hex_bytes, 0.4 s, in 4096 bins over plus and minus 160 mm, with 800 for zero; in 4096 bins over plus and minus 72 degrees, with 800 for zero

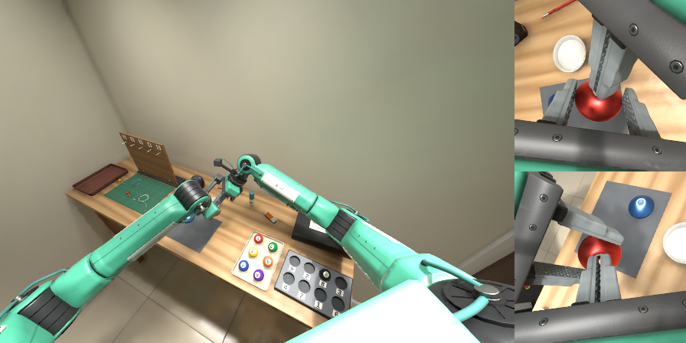R -160 548 475, -64 74 -24, -14 19 97, 3. L -174 560 467, 4 85 53, 67 37 -65, 54. Camera 1506, 0 63 77, 100 0 0

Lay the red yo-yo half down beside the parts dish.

7FC8038027FB7FF8C2FF5800800800800800800983
